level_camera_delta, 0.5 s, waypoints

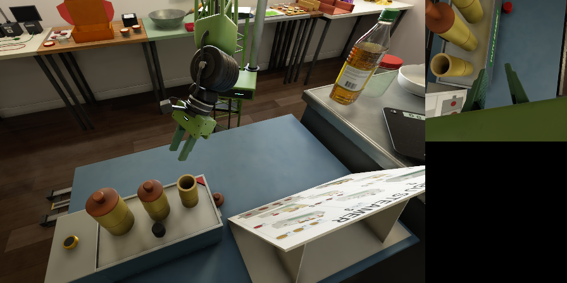R -101 411 342, -44 83 -36, -63 0 77, 35. Base. Camera 1508, -1 72 69, 100 1 0

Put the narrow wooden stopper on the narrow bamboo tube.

R626592460499537501500 B500500500
